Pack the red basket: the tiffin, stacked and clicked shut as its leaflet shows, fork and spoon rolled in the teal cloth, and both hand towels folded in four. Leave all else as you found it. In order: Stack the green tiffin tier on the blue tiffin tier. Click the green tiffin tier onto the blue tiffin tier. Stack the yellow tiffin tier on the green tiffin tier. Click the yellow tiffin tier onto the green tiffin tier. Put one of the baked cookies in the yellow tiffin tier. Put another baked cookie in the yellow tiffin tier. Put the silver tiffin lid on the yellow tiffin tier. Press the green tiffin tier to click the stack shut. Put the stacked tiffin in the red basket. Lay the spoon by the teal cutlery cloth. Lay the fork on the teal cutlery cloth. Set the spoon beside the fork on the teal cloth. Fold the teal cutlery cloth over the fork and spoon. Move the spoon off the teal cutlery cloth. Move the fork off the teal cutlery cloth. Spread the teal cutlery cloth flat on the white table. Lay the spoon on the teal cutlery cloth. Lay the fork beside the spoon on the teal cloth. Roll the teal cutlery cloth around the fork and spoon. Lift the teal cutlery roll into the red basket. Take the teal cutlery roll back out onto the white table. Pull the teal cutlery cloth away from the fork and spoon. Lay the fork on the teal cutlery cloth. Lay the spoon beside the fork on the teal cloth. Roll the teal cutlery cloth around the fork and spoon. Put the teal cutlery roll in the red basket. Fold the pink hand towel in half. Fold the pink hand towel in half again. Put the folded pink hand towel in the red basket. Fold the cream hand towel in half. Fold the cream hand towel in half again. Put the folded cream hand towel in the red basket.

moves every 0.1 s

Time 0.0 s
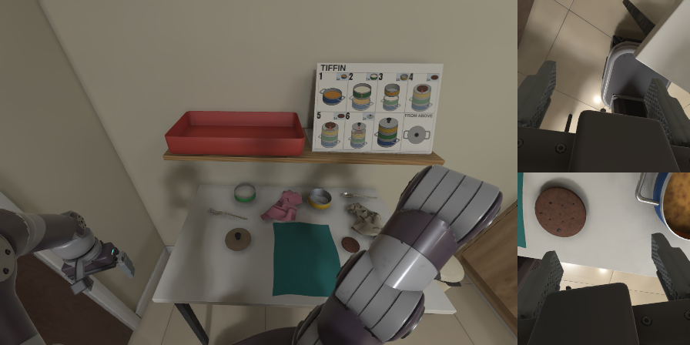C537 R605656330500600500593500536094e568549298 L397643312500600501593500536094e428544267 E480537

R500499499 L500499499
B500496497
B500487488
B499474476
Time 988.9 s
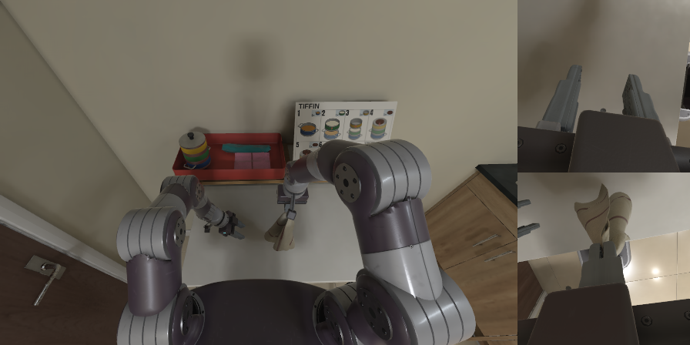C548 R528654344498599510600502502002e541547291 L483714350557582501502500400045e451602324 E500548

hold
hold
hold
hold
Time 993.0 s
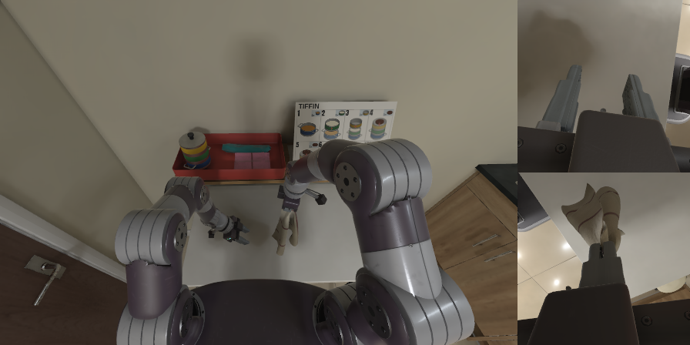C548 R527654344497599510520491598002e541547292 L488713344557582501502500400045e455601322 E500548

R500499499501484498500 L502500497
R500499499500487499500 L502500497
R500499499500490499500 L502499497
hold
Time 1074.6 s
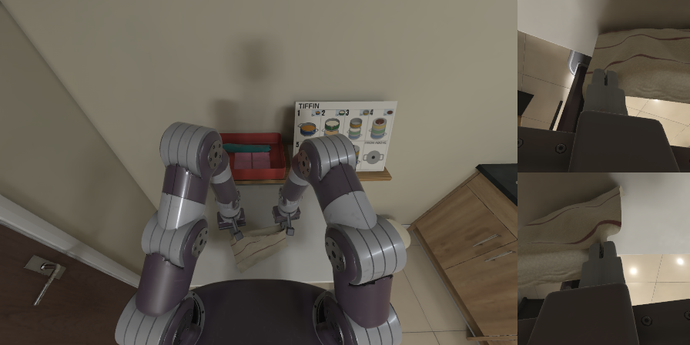C548 R527686344499600504598500522002e534564317 L477680333499600496598502522001e472557315 E500548

hold
R498500506501498500500 L498501502501497500500
R494501514503495500500 L496504505501495500500
R490503523505492501500 L494508508501492500500
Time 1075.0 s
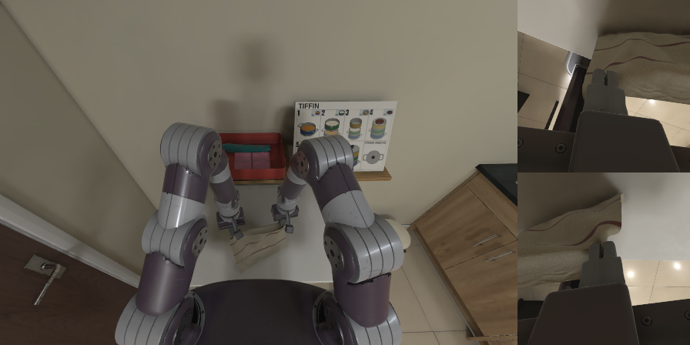C548 R525686347499600505597499525002e533565318 L476681334499600497597502525001e471558316 E500548

R488505528507491501500 L493510511501491500500
R487508529507490501500 L492512513501490500500
R487509528507490501500 L492513513501491500500
R488512527508492502500 L492516514502492500500
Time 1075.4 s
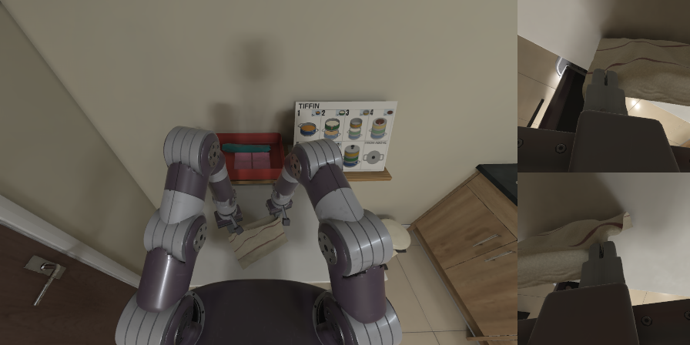C548 R519690360496599515592498539002e531570321 L473687340500600498592501539001e469563321 E500548

R488515525508494502500 L492518515502494500500
R488519523508495501500 L492520515501495500500
R488522522507495501500 L492521516501495500500
R489523521506496502500 L491522516502496500500
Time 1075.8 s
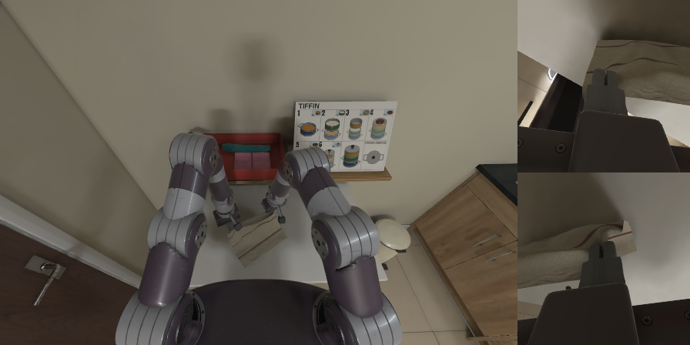C548 R514699370493597524589496545002e529580326 L469696347500600499589501546001e467571327 E500548

R490523521506497502500 L492524515501497500500
R490524519506497501500 L492525515501497500500
R490525517505498501500 L492526514
R492526514504498501500 L493526512501498500500
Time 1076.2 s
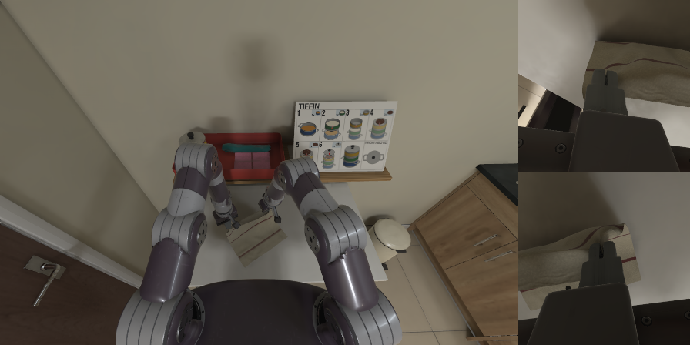C548 R510710378490595530587494548002e527592330 L466707353500600500587500549001e464582333 E500548

R493526511504499501500 L494527510
R495523507 L496523507
R498516504 L498517504
R499508500 L499508501
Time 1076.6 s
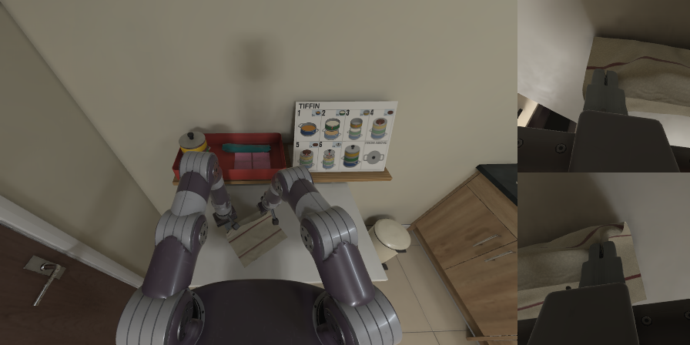C548 R509718381489594532587494549002e526602332 L464716356500600500586500550001e463592336 E500548

L500502499
hold
R500499499
hold
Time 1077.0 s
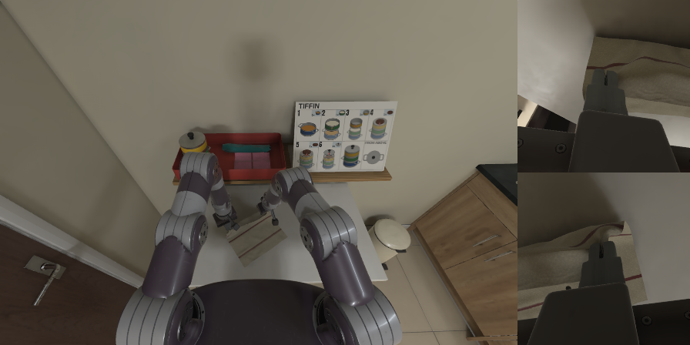C548 R508719381489594532587494548002e526603332 L464717357500600500587500550001e462593336 E500548

hold
hold
hold
R503501497500498499500 L504502495500499500500
R506504495499497498500 L508505491500498500500
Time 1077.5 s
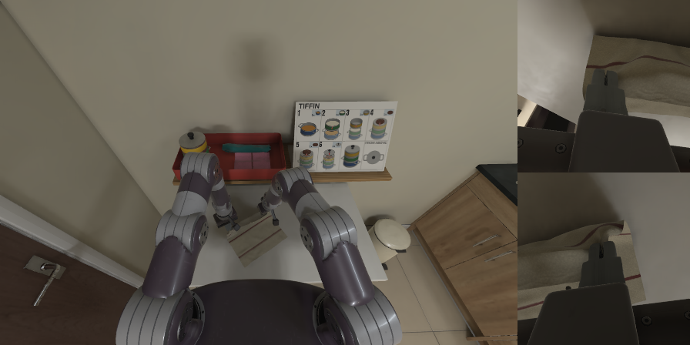C548 R509719381489594532586493550002e526603332 L465717356500600500586500551001e463593336 E500548

R509507492498497497500 L513509486500496500500
R511510490497496497500 L517512483500496500500
R513512488497496497500 L518515481500496500500
R514514488497497497500 L517516481500497500500
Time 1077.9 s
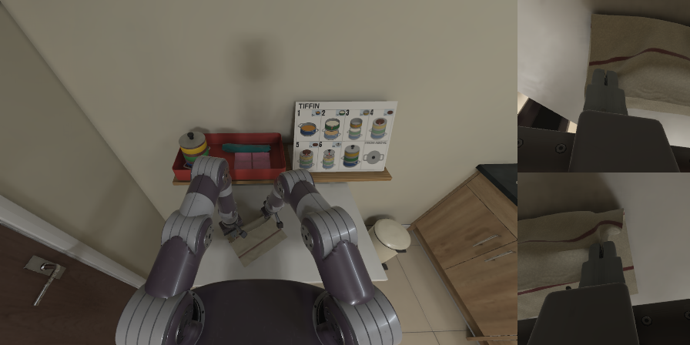C548 R514724377492596527583492555002e527606333 L472723349500600500583500556001e469597336 E500548

R514516487497497497500 L516517482501497500500
R513517487497498497500 L515518483
R514519485496499497500 L515520484501498500500
R514519485496499498500 L514520484501499500500
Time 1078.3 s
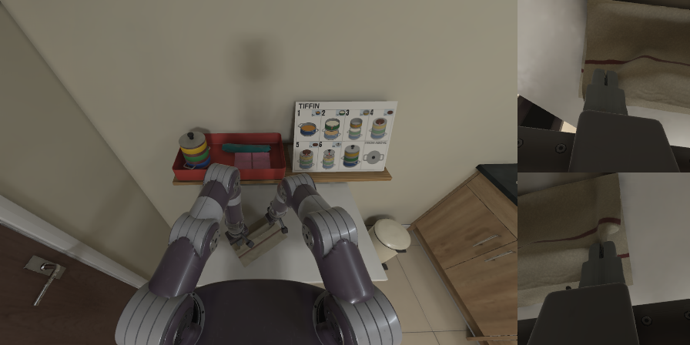C548 R519731373494597523582491557002e530611333 L478730343500600501582500558001e476604336 E500548

R513520485497499498500 L512520484502499499500
R511520486497500499500 L511520485
R509517488497500499500 L509517487501500499500
R507512491498500499500 L506512491
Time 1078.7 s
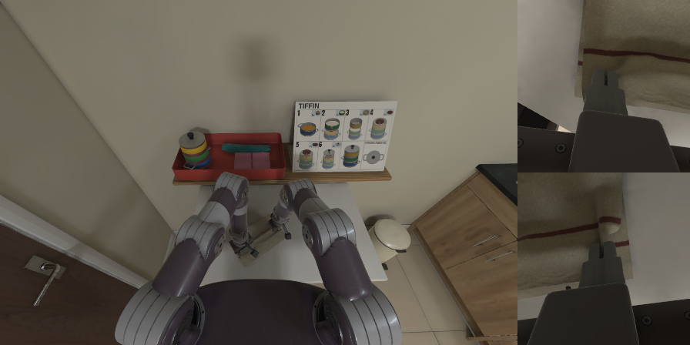C548 R524740367496598517581493558002e532618333 L483740337501600503581498558001e481613334 E500548

R503507494 L503506495
hold
hold
R500498499
hold
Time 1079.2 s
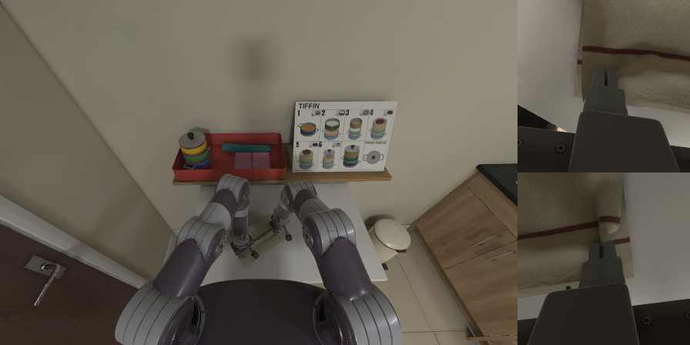C548 R525741366497598517581493558002e532619333 L483741337501600503581497558001e482614334 E500548

hold
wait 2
R501501497 L501501497
R502503495499500500500 L503503496
R504505493 L505505494
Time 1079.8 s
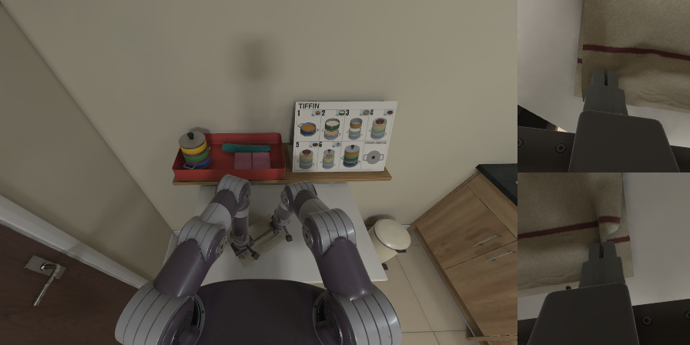C548 R525742365497599517581493558002e533620333 L484741336501600503581498558001e483615334 E500548

R505507491 L505507492501500500500
R504509491499500500500 L505509492
R503509493 L504510494
R503508495 L503508495500500499500
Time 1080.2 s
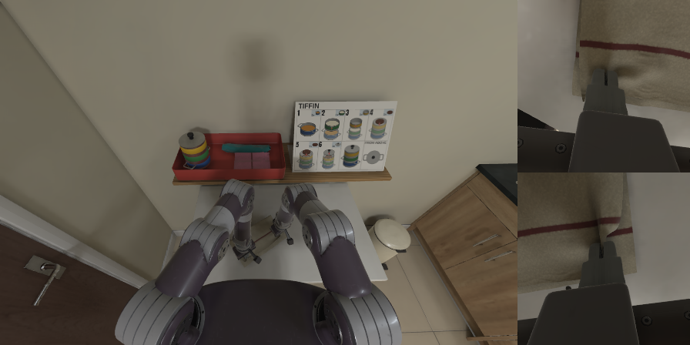C548 R527745363497599515581494558002e533623333 L486745333501600504581497558001e486619332 E500548

R502506497 L502506497
hold
R500500499 L500501499
hold
hold
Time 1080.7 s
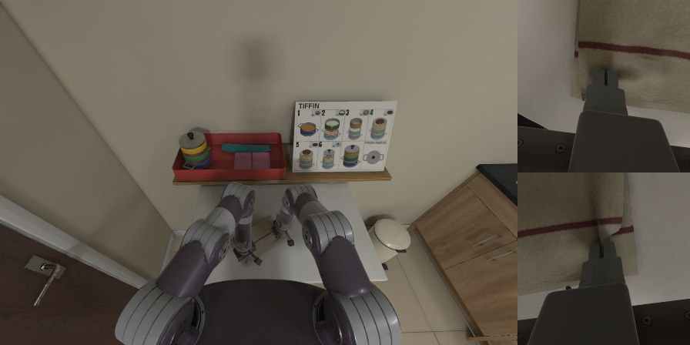C548 R527748362497599515582494558002e534624333 L486747333502600503581497558001e486621332 E500548

hold
hold
R499499499500499500513 L499498500500500500514
R499499499500499500524 L499498500500500500525
R499498500 L499497500
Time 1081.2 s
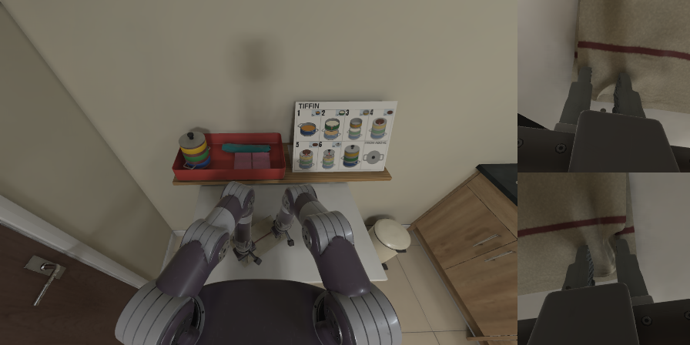C548 R527748362497599515581494558026e534624334 L486747333502600503581497558026e486621332 E500548

R499497500
L499498500
R500497499 L499497499
R500488499501500500500 L500488499499500501500
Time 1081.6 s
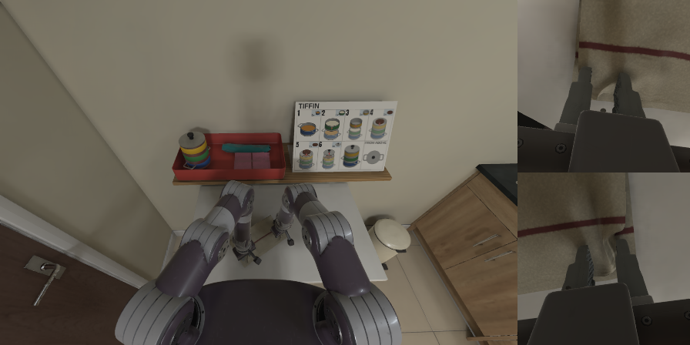C548 R527747362497599515581494558026e534624334 L486746333502600503581497558026e485620332 E500548

R499478500 L500479500499501501500
R499479499502500500500 L499478502499506501500
R498486498 L498483503499512500500
R498493497501500500500 L497487504499517500500
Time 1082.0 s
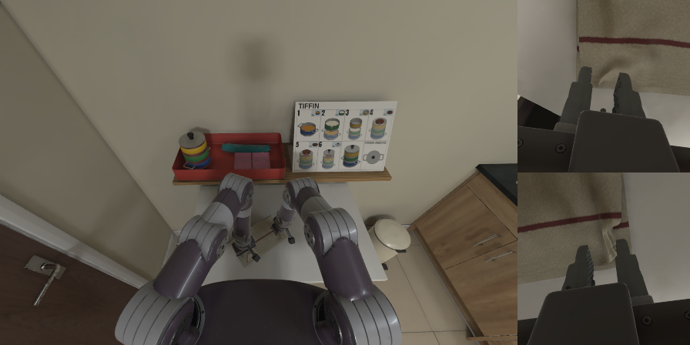C548 R527740362496598517581493558026e533616334 L486738334501600502586498551026e485612333 E500548

R498495496501500501500 L496490505499519501500
R497496495 L495492507500519501500
R497497495501500501500 L495493507500518500500
R498498495 L497495504500511500500
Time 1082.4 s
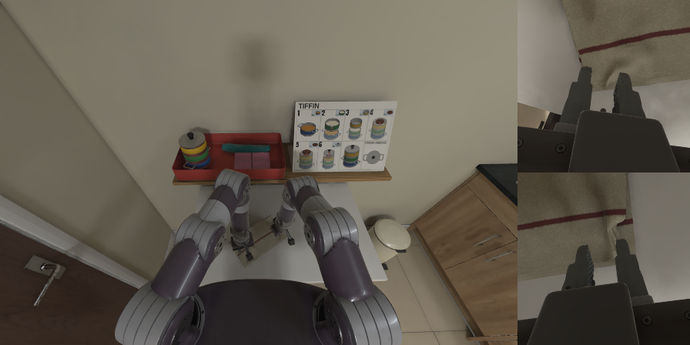C548 R526738360495598519581493558026e533614334 L484735337501600501597499524026e483609334 E500548

L499498502500504500500
hold
hold
R499499496 L498497503500508500500
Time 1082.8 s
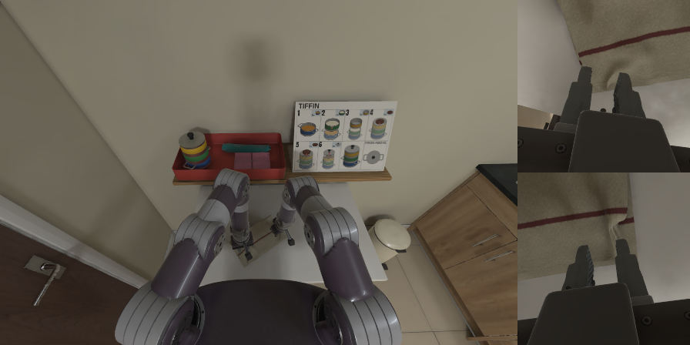C548 R526738360495598519581493558026e533614334 L484735337500600501597499523026e482608334 E500548

R498498494501500501500 L495495507500516500500
R497498493 L494495509500519500500
R496498492501500501500 L495497509500519500500
R496498492501500501500 L496498509500519500500
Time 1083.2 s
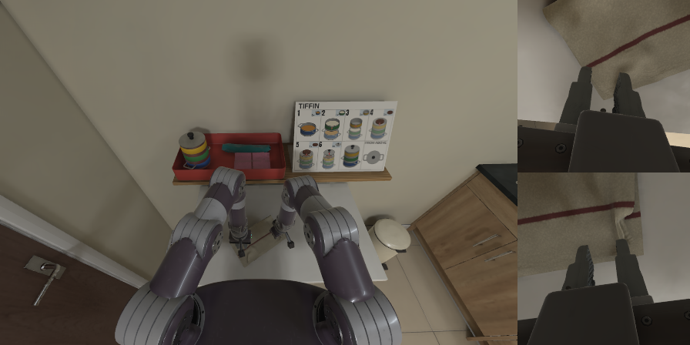C548 R525738358493598520581494558026e532613333 L481733341501600500600499494026e479607335 E500548

R497499493501500501500 L497498509500519501500
R497499493501500501500 L498498509500519501500
R497499494 L500499508500519500500
R497499494500500501500 L500499508500519500500
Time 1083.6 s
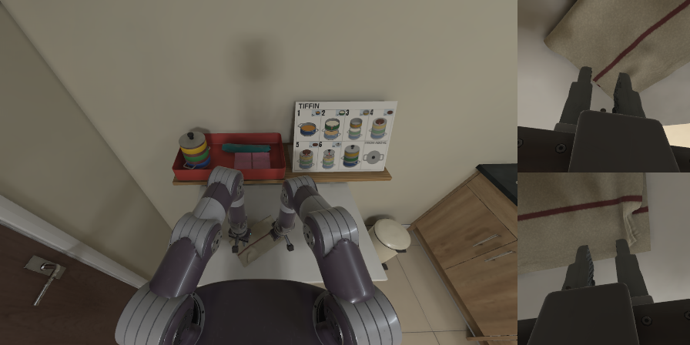C548 R524738355492597521581494558026e531613332 L481733345500600500594500467026e478607335 E500548

R497500494500500502500 L500500508500519500500
R496500495 L501500508500519500500
R496500494 L501500508500519500500
R496499494500500501500 L501500508500520499500
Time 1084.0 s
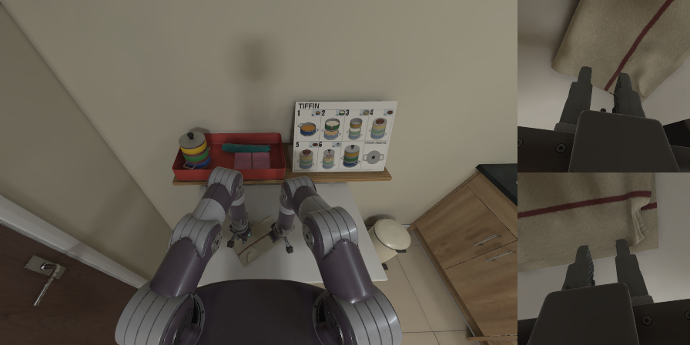C548 R522738353491597521581495558026e530613332 L481733349499600500583501445026e477608335 E500548

R496499494 L501501507500519499500
R495499495500499501500 L501501507500519500500
R495500495500499501500 L501501508500519500500
R496500495501500501500 L502501508500519500500
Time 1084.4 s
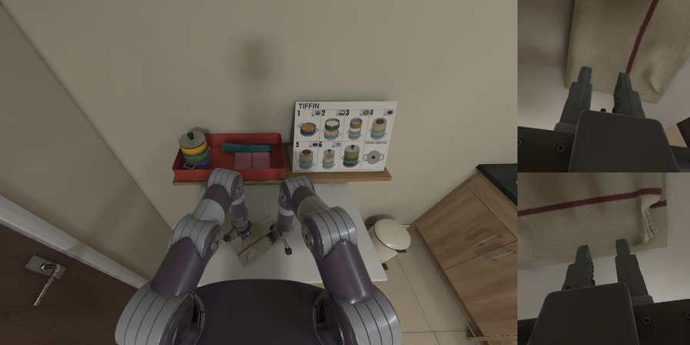C548 R520738351489597521581497559026e529613332 L481734353500600500562500422026e477609336 E500548

R496500494 L502501508500519500500
R495500494500500501500 L502501507500520500500
R495500494500500502500 L502501507500519500500
R495500495 L502501507501519500500
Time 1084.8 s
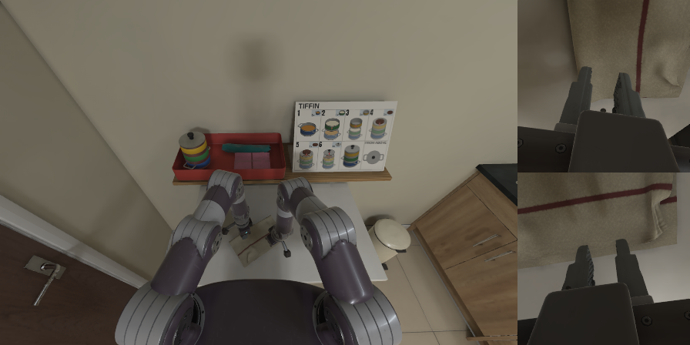C548 R518738349487597521581498558026e528614331 L482735356500600500538500407026e477611336 E500548

R495500495 L502501507501519500500
R496501495500500501500 L502501507500519500500
R496501495 L502501506500519499500
R496500496501500501500 L503501506500519499500
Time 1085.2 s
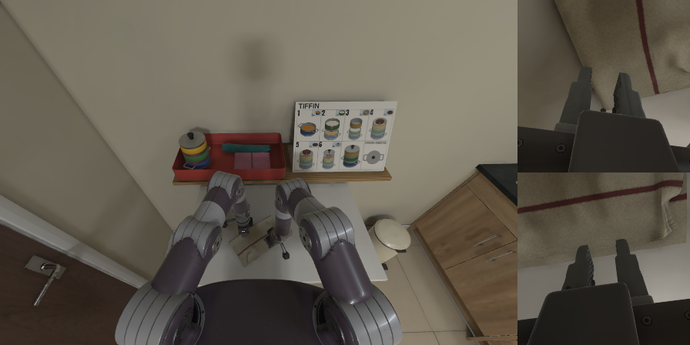C548 R516739348486597522581498558026e526614330 L483735359500600500510500401026e477613336 E500548

R496500496 L503502506500519499500
R496500496501500501500 L504502506500519499500
R496501495 L504502506500519499500
R496501495 L504502505499519499500
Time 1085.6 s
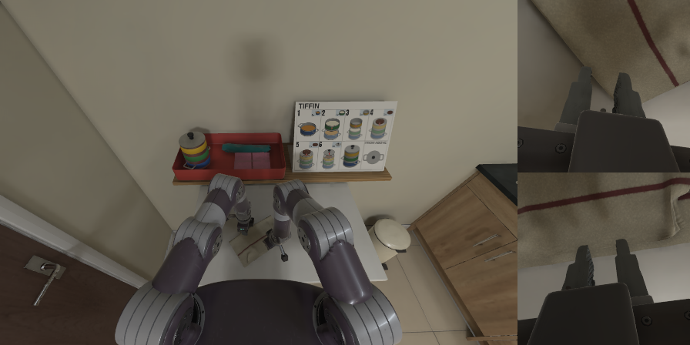C548 R515740346485596523581499558026e525615330 L485737362501600499482499402026e477616336 E500548

R496501496501500501500 L505502506500519499500
R496501497 L505502506500519499500
R496501496501499501500 L505503505500519499500
R496502496 L506503505500519499500
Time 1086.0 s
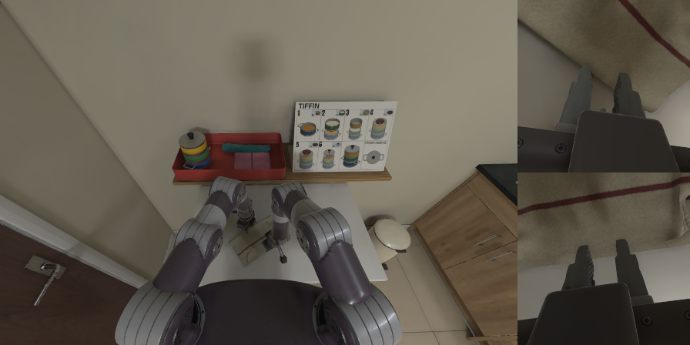C548 R513740345484596524581499559026e524616329 L487738365502600498456499410026e477619335 E500548

R496502496500500501500 L506503505500519499500
R495502496501500501500 L506503505500519499500
R495502496501500501500 L506503505500519499500
R496502496 L507504504500519499500
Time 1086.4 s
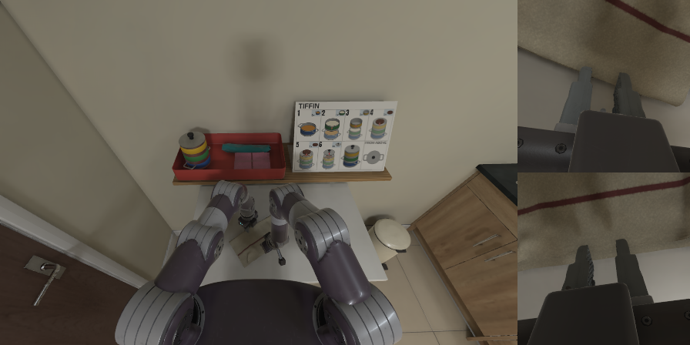C548 R512742344483596524581499559026e522617328 L489740367502600497435499424026e478623335 E500548

R496502496501500501500 L507503505500519499500
R497501497 L505503503499515499500
R498500498 L504501502500511499500
R499500499
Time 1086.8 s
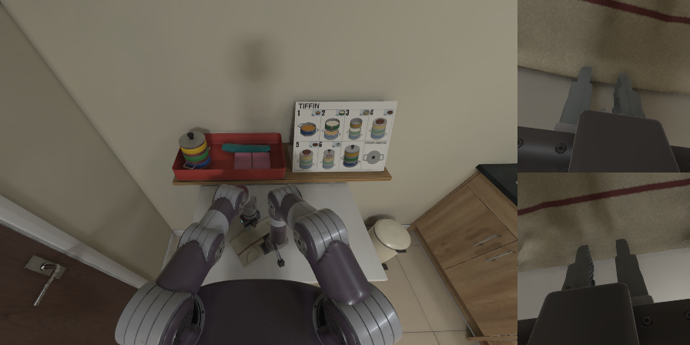C548 R510742343482595525581500559026e521618327 L492741369503600496420500441026e478626334 E500548

L501499500
L500499500500500500500
hold
L500499499
hold
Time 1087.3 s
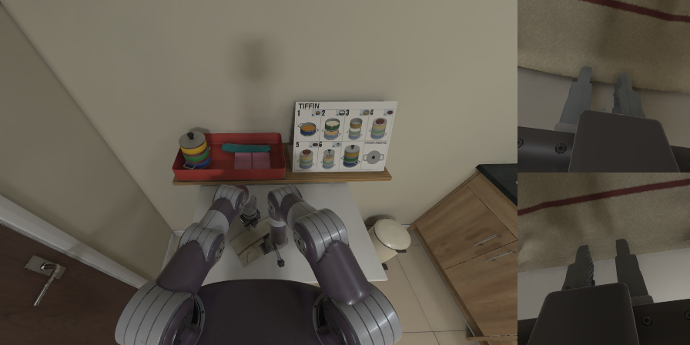C548 R510743343482595525581500559026e521618327 L492741369503600496419500442026e478627334 E500548

R500502499500500501500 L500502499
R500505499501500501500 L500506499
R500508498502500501500 L501510499499500499500
R499510498502500501500 L501512500
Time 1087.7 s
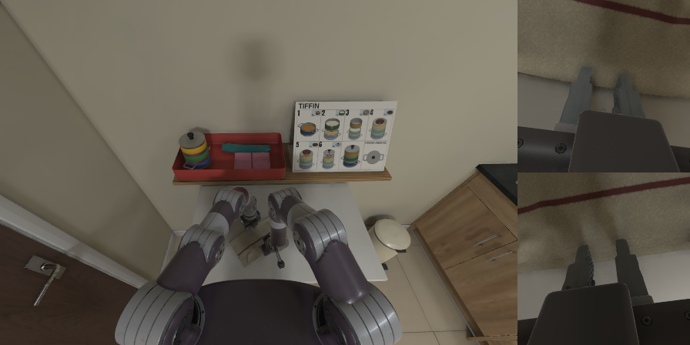C548 R510745342481595527581500559026e521621327 L492744369504600495419500442026e478630333 E500548

R499509499501501502500 L501510500
R500507499501501501500 L501507500
L501504499
hold
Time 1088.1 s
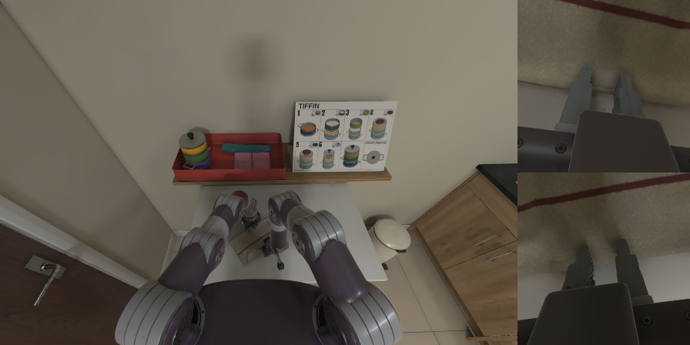C548 R510748343480594528582500558026e522625327 L492747369504600495419500442026e478635332 E500548

R499499499
hold
hold
R500500499 L500500499
R500501500 L500502499
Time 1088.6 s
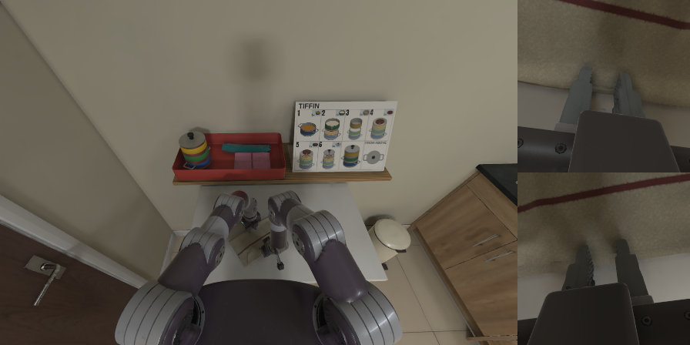C548 R510748342480594528582500558026e521625327 L493748369504600495419500442026e478636332 E500548

R500502500 L500503499
R500501500 L500502499
R500501500 L500502498
R499501500 L500503498
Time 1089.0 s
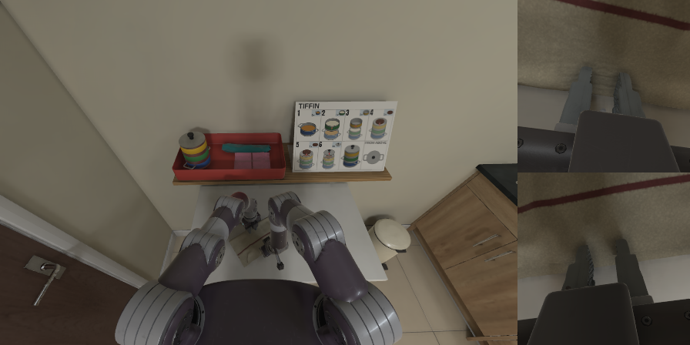C548 R510749343480594528582500558026e521626327 L493749369504600495419500442026e478637331 E500548

R499502500 L500503498
hold
hold
R500502500500500501495 L500503498499500500496
